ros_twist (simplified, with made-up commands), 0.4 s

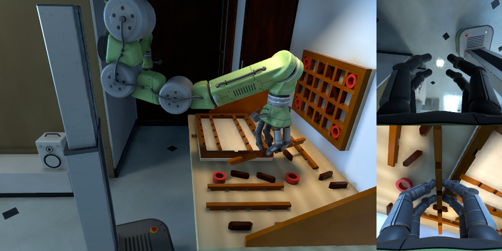R 462 -376 58, 0 0 -100, -18 98 0, 7, tips 18 -11 146, 18 11 146, -18 11 146, -18 -11 146. L 205 480 57, 1 0 -100, -18 -98 0, 30, tips 18 23 147, 18 -23 147, -18 -23 147, -18 23 147. Base. Camera 21 -927 445, 27 86 -43, 96 -29 1

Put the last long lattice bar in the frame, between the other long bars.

right_twist: {linear: {x: 0.007, y: 0.226, z: 0.001}, angular: {x: 0.00, y: 0.00, z: 0.63}}
right_gripper: {position: 0.000}
right_thumb: {thumb_x: 0.000, thumb_y: 0.000, thumb_z: 0.000}
right_index: {index_x: 0.000, index_y: 0.000, index_z: 0.000}
right_middle: {middle_x: 0.000, middle_y: 0.000, middle_z: 0.000}
right_ring: {ring_x: 0.000, ring_y: 0.000, ring_z: 0.000}
left_twist: {linear: {x: 0.000, y: 0.001, z: 0.000}, angular: {x: 0.00, y: 0.00, z: 0.00}}
left_gripper: {position: 0.030}
left_thumb: {thumb_x: 0.000, thumb_y: 0.000, thumb_z: 0.000}
left_index: {index_x: 0.000, index_y: 0.000, index_z: 0.000}
left_middle: {middle_x: 0.000, middle_y: 0.000, middle_z: 0.000}
left_ring: {ring_x: 0.000, ring_y: 0.000, ring_z: 0.000}
cmd_vel: {linear: {x: 0.000, y: 0.000}, angular: {z: 0.000}}
